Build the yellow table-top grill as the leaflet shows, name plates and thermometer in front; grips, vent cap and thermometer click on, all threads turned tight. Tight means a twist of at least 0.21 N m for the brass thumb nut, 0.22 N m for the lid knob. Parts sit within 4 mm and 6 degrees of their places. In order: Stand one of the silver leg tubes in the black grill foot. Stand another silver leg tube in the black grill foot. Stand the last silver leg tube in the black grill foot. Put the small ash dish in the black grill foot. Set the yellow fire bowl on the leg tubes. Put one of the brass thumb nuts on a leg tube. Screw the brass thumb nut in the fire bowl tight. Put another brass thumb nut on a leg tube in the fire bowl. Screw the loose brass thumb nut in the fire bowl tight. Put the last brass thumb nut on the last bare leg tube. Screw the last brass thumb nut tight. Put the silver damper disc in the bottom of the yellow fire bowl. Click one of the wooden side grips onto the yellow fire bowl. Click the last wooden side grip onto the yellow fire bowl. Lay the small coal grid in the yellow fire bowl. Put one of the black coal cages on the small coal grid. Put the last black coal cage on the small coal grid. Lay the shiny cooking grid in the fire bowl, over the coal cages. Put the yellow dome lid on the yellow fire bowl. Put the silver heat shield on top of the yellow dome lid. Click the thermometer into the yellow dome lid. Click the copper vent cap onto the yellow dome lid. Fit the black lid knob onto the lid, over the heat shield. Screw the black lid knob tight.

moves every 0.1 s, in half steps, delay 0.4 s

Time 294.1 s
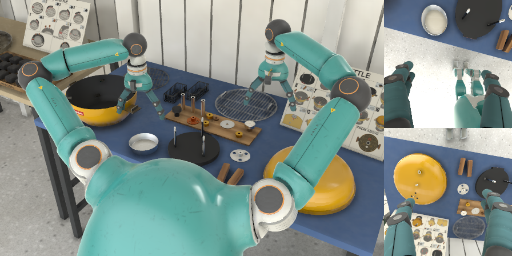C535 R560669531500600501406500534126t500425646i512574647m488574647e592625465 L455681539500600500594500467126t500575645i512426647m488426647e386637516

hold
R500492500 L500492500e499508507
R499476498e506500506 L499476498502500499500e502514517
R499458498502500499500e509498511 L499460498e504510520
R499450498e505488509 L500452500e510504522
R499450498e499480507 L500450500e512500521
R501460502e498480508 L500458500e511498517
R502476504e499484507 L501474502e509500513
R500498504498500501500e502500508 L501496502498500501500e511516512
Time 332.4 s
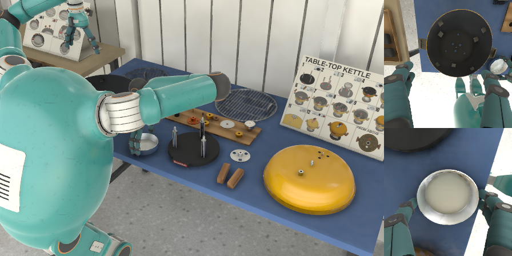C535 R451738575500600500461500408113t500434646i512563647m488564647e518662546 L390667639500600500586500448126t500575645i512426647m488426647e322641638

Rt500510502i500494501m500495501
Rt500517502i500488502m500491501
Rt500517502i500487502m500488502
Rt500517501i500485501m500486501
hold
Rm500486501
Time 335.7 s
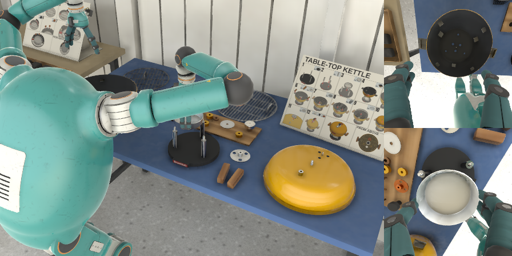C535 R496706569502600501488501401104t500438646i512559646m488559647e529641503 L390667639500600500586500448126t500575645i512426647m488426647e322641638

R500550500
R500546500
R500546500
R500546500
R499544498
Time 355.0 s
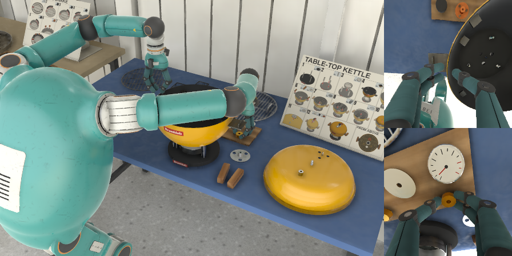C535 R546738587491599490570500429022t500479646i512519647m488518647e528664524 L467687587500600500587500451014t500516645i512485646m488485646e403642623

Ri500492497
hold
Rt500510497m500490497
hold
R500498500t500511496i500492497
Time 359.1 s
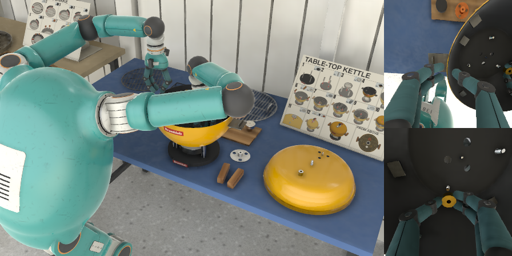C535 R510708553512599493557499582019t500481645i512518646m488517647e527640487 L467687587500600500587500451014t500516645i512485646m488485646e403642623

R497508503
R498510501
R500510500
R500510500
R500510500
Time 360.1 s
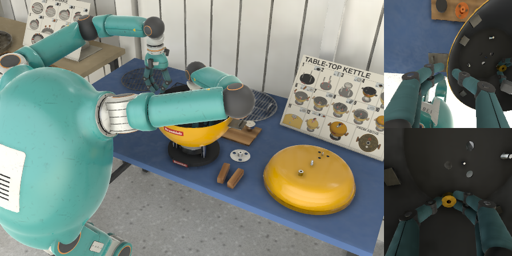C535 R509713554512599494557498582019t500481645i512518646m488517647e528642489 L467687587500600500587500451014t500516645i512485646m488485646e403642623

R502498499
hold
hold
hold
hold
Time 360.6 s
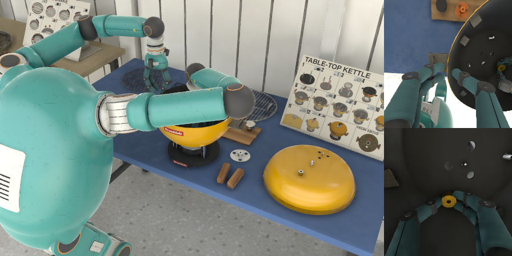C535 R509714554512599494557498582019t500481645i512518646m488517647e528642489 L467687587500600500587500451014t500516645i512485646m488485646e403642623

Rt500506498i500495498m500495498
R502498499t500501500i500499500m500500501
Rt500499500i500501500m500501500
R502500499501500502500t500497500i500503500m500503500
R503500500506500510500t500496500i500504500m500504500
R503500500511494519500t500494500i500506500m500507500
R502500499509460516500t500496500
R500500500504424507500
R500500503500408503500i500501500
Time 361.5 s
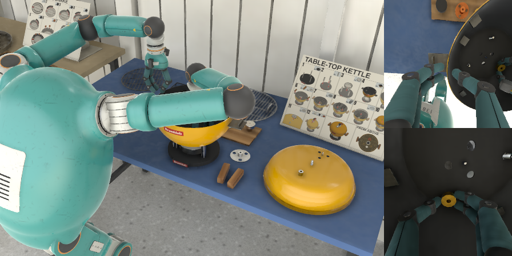C535 R509714553510599495557498582025t500478646i512521647m488519647e528642488 L467687587500600500587500451014t500516645i512485646m488485646e403642623

R500500500497412500500
R500500500499444498500
R500500500
hold
hold
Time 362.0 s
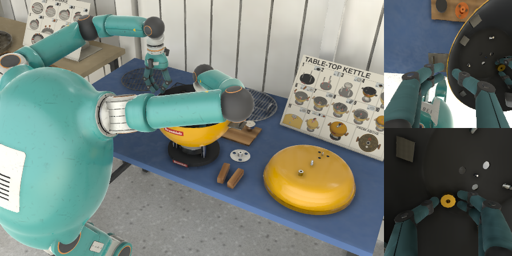C535 R509714554502600500505499600035t500474646i512526647m488526647e526641483 L467687587500600500587500451014t500516645i512485646m488485646e403642623

R500500500500502500500t500505500i500494500m500494500
R500500500500504500500
R500500500500506500500t500505500i500494500m500494500
R500500500500510500500t500505500i500494500m500494500
R500500500501520502500t500501500i500494500m500494500
R500500500501534502500i500497500m500494500
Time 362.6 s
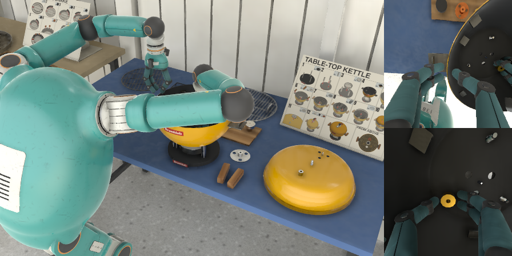C535 R509714554502600500489500599035t500474646i512526647m488526647e527641483 L467687587500600500587500451014t500516645i512485646m488485646e403642623

R498500501500562500500t500505499i500497499m500497499
R497500500500590500500t500512496i500494497m500494497
R499500498500604500500t500517494i500490496m500490496
R498500501502606499500t500517493i500489496m500488495
R500500503502606499500i500488496m500487495e500496503
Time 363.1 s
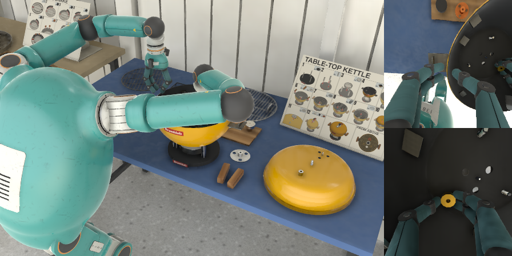C535 R509714554502600501506499600022t500478646i512518647m488517648e526641482 L467687587500600500587500451014t500516645i512485646m488485646e403642623

R500500503502608499500
R500500503503608500500
R500500503501606502500
R501500502500608500500
R501500502500608500500
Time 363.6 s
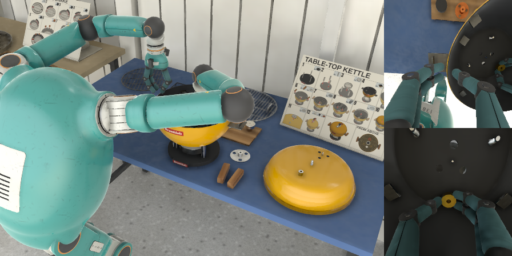C535 R509714554502600500584498555019t500481645i512517647m488517647e527641483 L467686587500600500587500451014t500516645i512485646m488485646e403642623

R501500502502606499500
R501500502502606499500
R501500502502606499500e498494501
R501500502500608500500
R501500502500608500500
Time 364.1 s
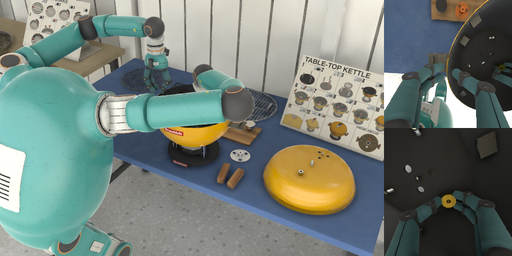C535 R509714554502600500590499457019t500481645i512517647m488517647e527641483 L467687587500600500587500451014t500516645i512485646m488485646e403642623

R501500502502606499500
R501500502502606499500
R500500500503606500500
R502500499503606500500
R502500499500608500500
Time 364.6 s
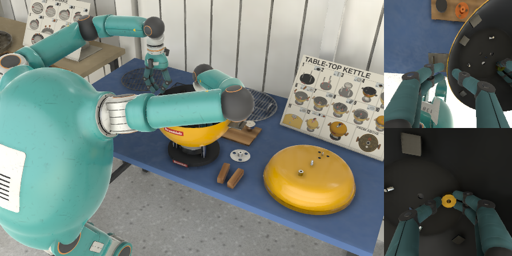C535 R509714554502600500512500401019t500481645i512517647m488517647e527641484 L467686587500600500587500451014t500516645i512485646m488485646e403642623

R500500500500608500500
R500500500502606499500
R500500500502606499500e499492498
R500500500500608500500
R500500500500608500500
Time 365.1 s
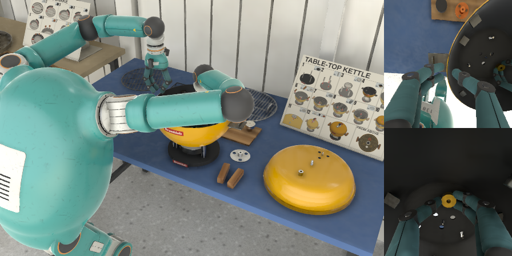C535 R509714554502600501423502437019t500481645i512517647m488517647e527641483 L467687587500600500587500451014t500516645i512485646m488485646e403642623

R500500500502606499500
R500500500502606499500
R500500500503600500500
R500500500500564500500
R500500500500522500500
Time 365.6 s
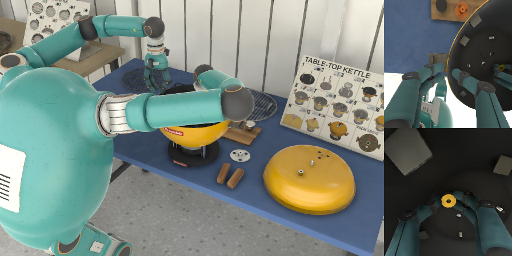C535 R509714554502600500402502522019t500481645i512517647m488517647e526640483 L467687587500600500587500451014t500516645i512485646m488485646e403642623

hold
hold
R500500500500492500500t500512496i500491497m500490497
R500500500500478500500t500504499i500497499m500497499
R501500502499440498500t500499500i500501500m500501500
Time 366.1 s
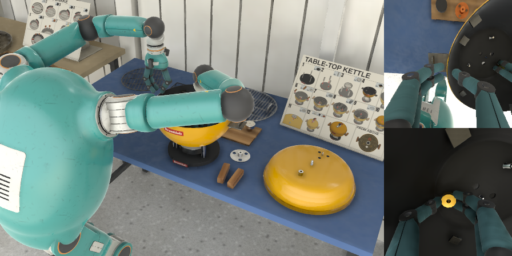C535 R509715553502600501446500584019t500481645i512517647m488517647e526640483 L467687587500600500587500451014t500516645i512485646m488485646e403642623

R501500502499402498500t500498500i500502500m500502500
R501500502498386501500t500497500i500503500m500503500
R500500500498384501500t500496500i500503500m500505500
R498500501499382498500i500504500m500506500e500494503
R498500501499382498500
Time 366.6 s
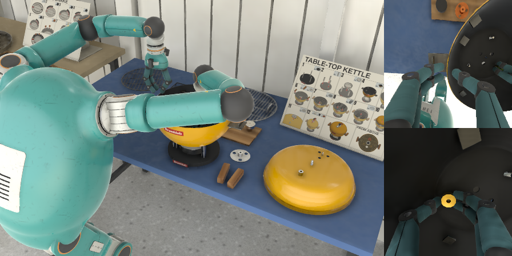C535 R509714554502600501429501570022t500479646i512518647m488518647e526640483 L467687587500600500587500451014t500516645i512485646m488485646e403642623

R498500501498382501500m500502500
R500502500498384501500
R500500500500382500500
R500500500499382498500
R498498501499382498500
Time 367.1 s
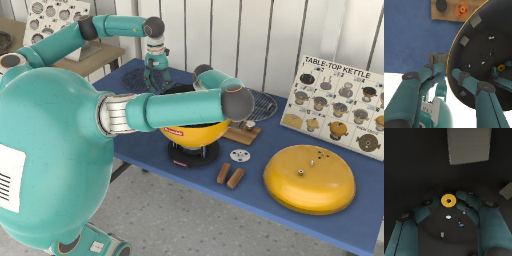C535 R509714554502600501402502479031t500475646i512523647m488523647e526640483 L467686587500600500587500451014t500516645i512485646m488485646e403642623

R498500501498382501500
R500500500498384501500
R499500498500384500500e497494500
R499500498500382500500
R498498501500382500500
